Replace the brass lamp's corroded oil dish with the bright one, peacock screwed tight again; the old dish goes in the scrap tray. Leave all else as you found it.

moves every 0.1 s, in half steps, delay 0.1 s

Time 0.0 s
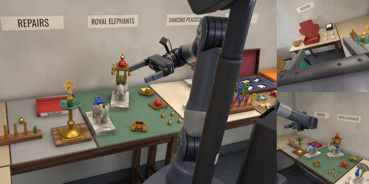C526 R504601499416525451450504587110e556546455

hold
B503496500
B509485500
B517472500
B524461500
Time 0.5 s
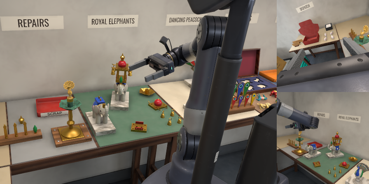C526 R505601503416525451450504587110e557546457

B528456500
B528455500
B523463500
B516473500
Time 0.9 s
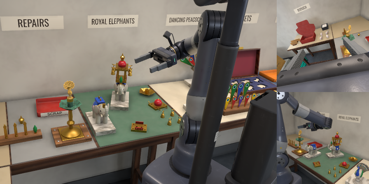C526 R511601526416525451450504587110e562546479

B508487500
hold
hold
hold
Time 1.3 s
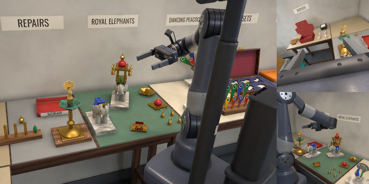C526 R512601531416525451450504587110e564546487

hold
hold
hold
R472508499519496496500
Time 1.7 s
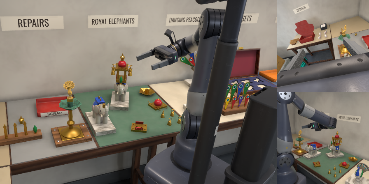C526 R512601531416525451450504587110e564546487

R441516495540490490500
R419522493554484487500
R406526494560478484500
R402528494564472482500
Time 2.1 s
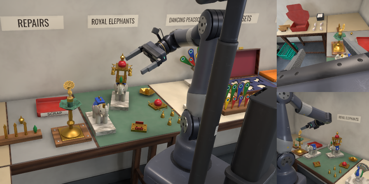C526 R498605530424545454442483580110e563546483

R402528494564470482500
R403526495560466481500
R402526497557462477480
R402526497554458475500
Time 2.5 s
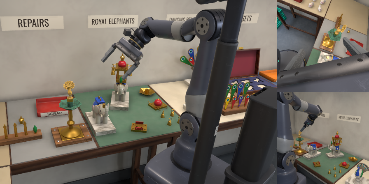C526 R477611529443574465421462549110e561546484

R405524496550456475500
R405524496546454473500
R407524497543452470500
R408522495537450469500
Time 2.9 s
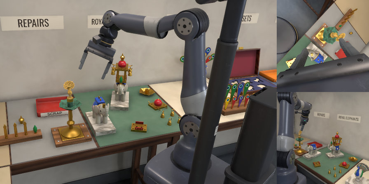C526 R456617528470594482404471504090e546549493

R414520497532450468500
R430518498526458471500
R449512498517470478500
R474504500509484489500
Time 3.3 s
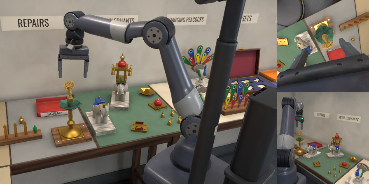C526 R438621528497600498406497467090e520559498

hold
hold
R503498499
hold
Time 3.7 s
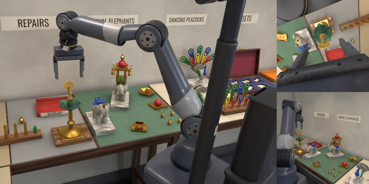C526 R436621528500600500407500463090e515563498

hold
R504496500
hold
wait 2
R504524505500498500462
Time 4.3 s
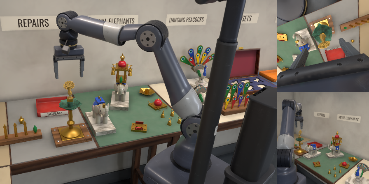C526 R436621528500600500407500463090e515562498

R505550508
R503574507
R503584502
R502576501
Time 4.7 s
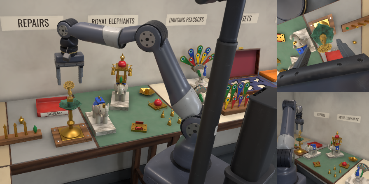C526 R436631529500600500407500462071e514563499

R503562499
R503544499
R503530499500500500461
R502514501
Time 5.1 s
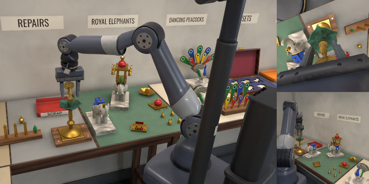C526 R436645529500600500407500462052e512565500

hold
hold
hold
hold
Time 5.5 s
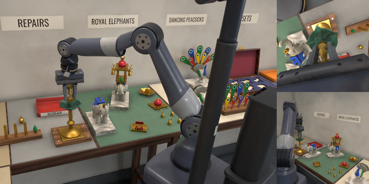C526 R436648529500600500407500462027e511565500

hold
hold
R504498500500480500500
R504498500500456500500
R504498500500426500500
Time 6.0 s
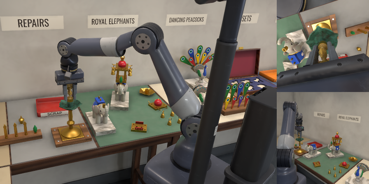C526 R436648529500600500414500448026e511565500

R504498500500400500500
R504498500500388500500
R504498500500386500500
R506498502500390500500
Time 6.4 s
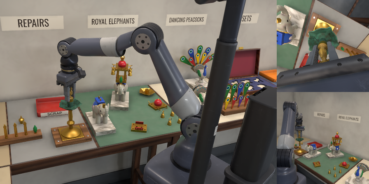C526 R436648529500600500466500406026e511565500

R506498502500388500500
R506498502500386500500
R504498500502388501500
R504498500502388501500
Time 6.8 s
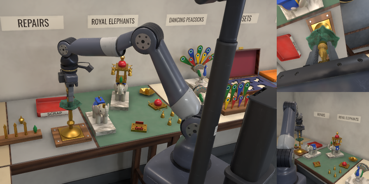C526 R436647529500600500556500417026e511565500

R505496503502386501500
R505496503502386501500
R505496503502388501500
R503498502502386501500
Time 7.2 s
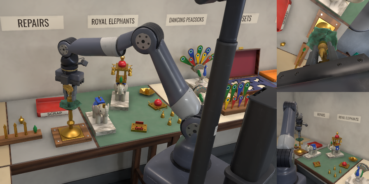C526 R436647529500600499597500478026e512565500

R503498502502388501500
R503496502502388501500
R503496502502394501500
R503496502502424501500
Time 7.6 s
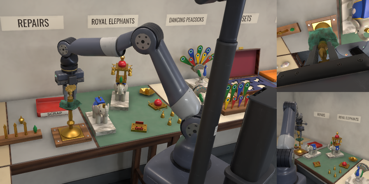C526 R436647529500600500582500558026e511565500

R503496502502464501537
R503496502502484501500
hold
hold
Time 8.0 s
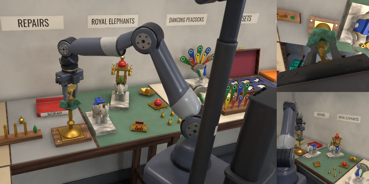C526 R436647529500600500564500577041e512565500

R503500499
hold
R503498499499508502500
R503498499497550501500
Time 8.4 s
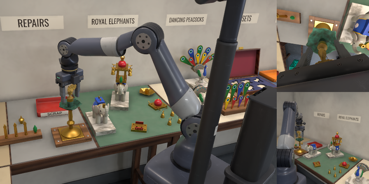C526 R436647529500600500564500577063e512565500

R502498501498596499500
R502498501500616500500
R504498500500618500500
R504498500498618499500
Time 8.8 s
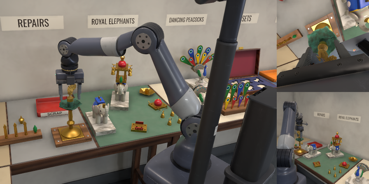C526 R436647529500600500598500518063e512565500

R502498501498620499500
R503498499500620500500
R503498499500620500500
R503498499498618499500
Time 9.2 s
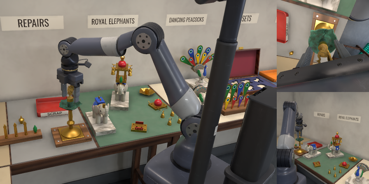C526 R436647529500600500567500426063e512565500

R502498501498620499500
R503498499500618500500
R503498499500620500500
R503498499498620499500
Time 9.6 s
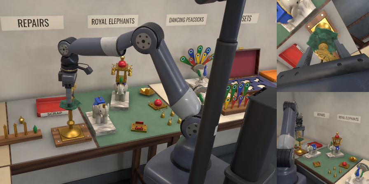C526 R436647529500600500483500401063e512565500

R502500501498610499460
R503500499500568500460
R503498499500524500460
R503496499500502500465
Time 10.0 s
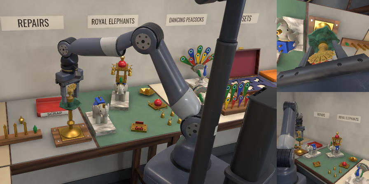C526 R436647529500600500435500424045e511565500

hold
hold
hold
hold
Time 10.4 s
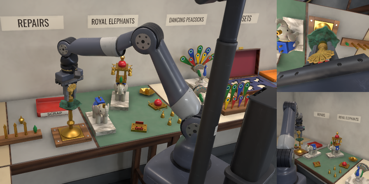C526 R436647529500600500436500423026e511565500

R503498502500500500492
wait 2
R503498502499452502500
R503498502501402503500
R503498502502386501500
R504498500502384501500
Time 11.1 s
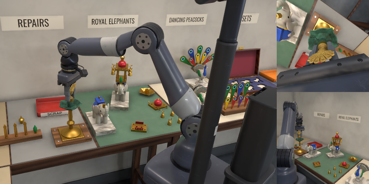C526 R436647529500600499488499401026e511565500

R503498502502384501500
R503498502502382501500
R503498502502384501500
R503498502502386501500
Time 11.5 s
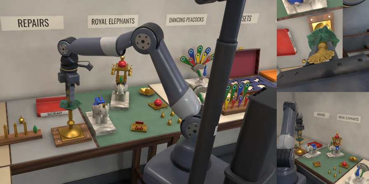C526 R436647529500600499560499420026e511565500

R503498502502384501500
R503498502502384504500
R503498502502382504500
R503498502501384503500
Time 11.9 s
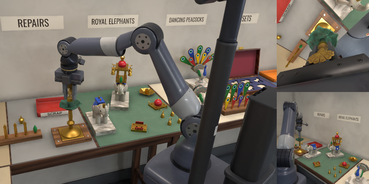C526 R436647529500600500600500496027e511565500

R504498500502384501500
R504498500502390501500
R504498500500422500500
R504498500500462500537
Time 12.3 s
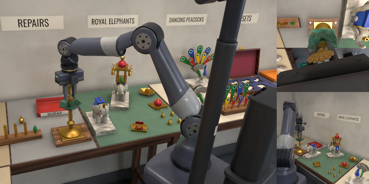C526 R436647529500600500568500573026e512565500

R503498502500486500500
R503498502
hold
hold
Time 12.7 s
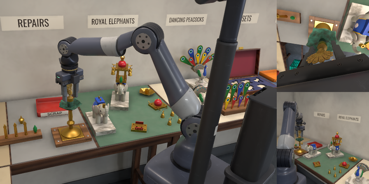C526 R436647529500600500564500577052e512565500

hold
R503498499500508500500
R503498499500550500500
R503498499500594500500
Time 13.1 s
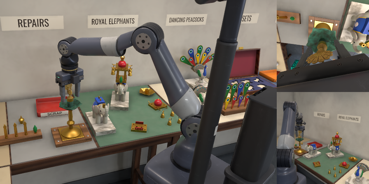C526 R436647529500600500575500566063e512565500

R503498499500616500500
R503498499500618500500
R503498499500620500500
R503498499499620502500
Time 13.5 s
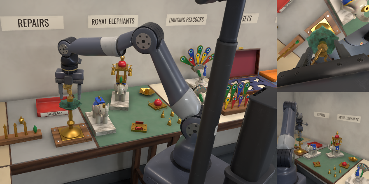C526 R436647529500600500599500483064e512565500

R502500501497618501500
R502498501498620499500
R502498501498618499500
R503498499500618500500
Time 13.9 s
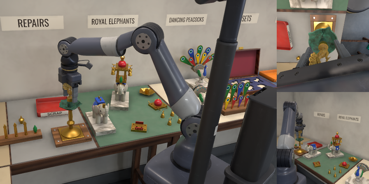C526 R436647529500600500558500419064e512565500

R504498500500620500500
R503498499500620500500
R503498499498620499500
R503500499498610499460
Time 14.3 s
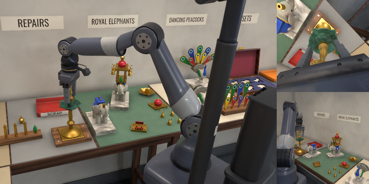C526 R436647529500600500472500404064e512565500

R503500502500570500460
R503498499500524500461
hold
R503498499
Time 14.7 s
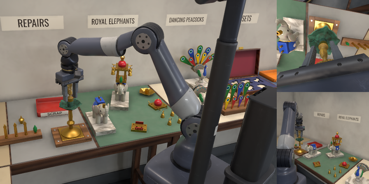C526 R436647529500600500435500424032e511565500

hold
hold
hold
R503498502500492500492
R503498502500450500500
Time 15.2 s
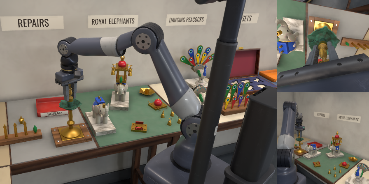C526 R436647529500600500437500422027e511565500

R503498502502406501500
R503498502501388503500
R503498502502386501500
R503498502502384501500
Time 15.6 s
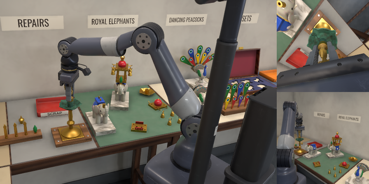C526 R436647529500600500509500400026e512565500

R503498502502384501500
R503498502502384501500
R503498502503384499500
R504498500502384501500
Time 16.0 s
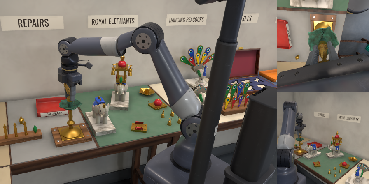C526 R436647529500600499576500435026e512565500

R504498500502384501500
R504498500502382501500
R504498500502382501500
R504498500502382501500
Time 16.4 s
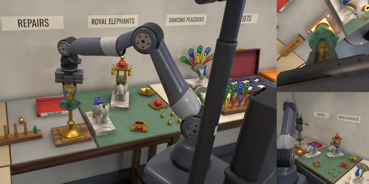C526 R436647529500600500596500528026e511565500

R504498500502390501500
R504498500500424500500
R504498500500462500537
R504498500500486500500
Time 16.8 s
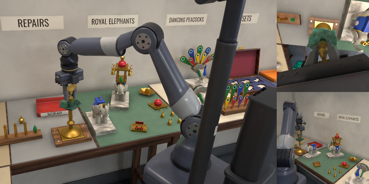C526 R436647529500600500566500575026e512565500

hold
R503498499
hold
hold
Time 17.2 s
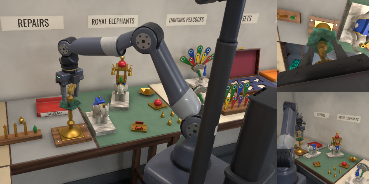C526 R436647529500600500564500577058e512565500

hold
hold
R503498499500508500500
R503498499500550500500
R503498499500596500500
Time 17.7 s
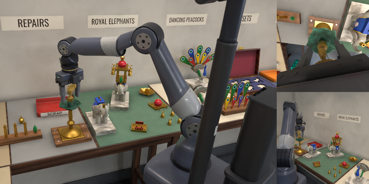C526 R436647529500600500569500572063e512565500

R502498501500616500500
R502498501500618500500
R504498500498618499500
R504498500497618501500
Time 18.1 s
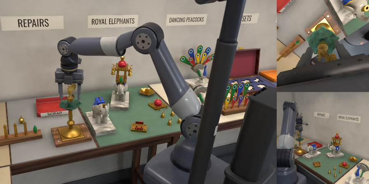C526 R436647529500600500600500495063e511565500

R503498499500620500500
R503498499500618500500
R503500499500616500500
R502498501498620499500
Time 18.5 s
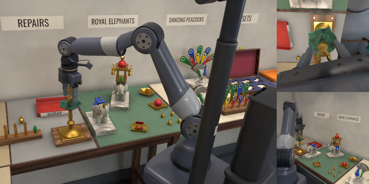C526 R436647529500600500558500419063e512565500

R502498501498620499500
R503498499500618500500
R503498499500618500500
R503498499500610500460
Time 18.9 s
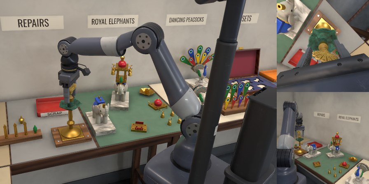C526 R436647529500600500462500408063e512565500

R503500502500570500460
R503498499500526500460
R503498499500504500468
hold
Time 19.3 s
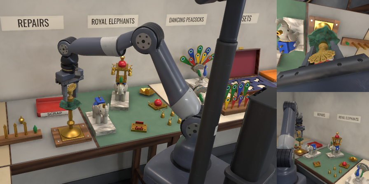C526 R436647529500600500435500424038e512565500

R503498499499498502500
hold
hold
R503498502500500500492
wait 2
R503498502500452500500
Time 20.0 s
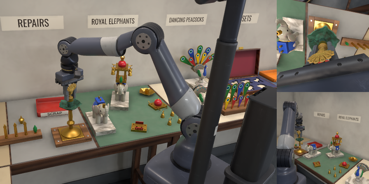C526 R436647529500600500435500424026e512565500

R503498502500402500500
R503498502502386501500
R503498502502382501500
R503498502502384501500
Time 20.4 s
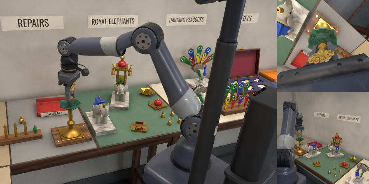C526 R436647529500600500499500400026e512565500

R503498502502384501500
R503498502502382501500
R503498502502384501500
R503498502502384501500
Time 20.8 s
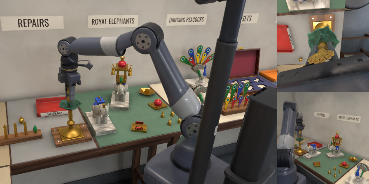C526 R436647529500600499576499435026e511565500

R503498502502384501500
R504498500501384503500
R504498500501386503500
R504498500501384503500
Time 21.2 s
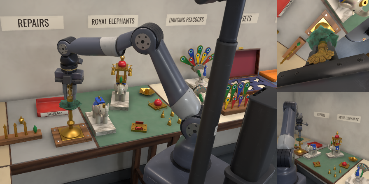C526 R436647529501600500600499507026e511565500

R503498502501388503500
R504498500502424501500
R504498500500464500537
R504498500500486500500
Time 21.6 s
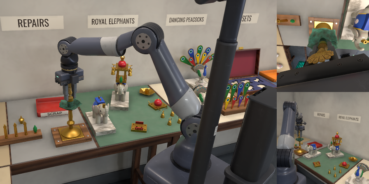C526 R436647529500600500569500573027e512565500

hold
hold
hold
hold
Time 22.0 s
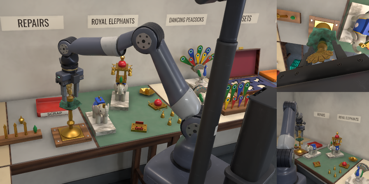C526 R436647529500600500564500577057e512565500

R502498501500508500500
R502498501500550500500
R504498500500596500500
R504498500500616500500
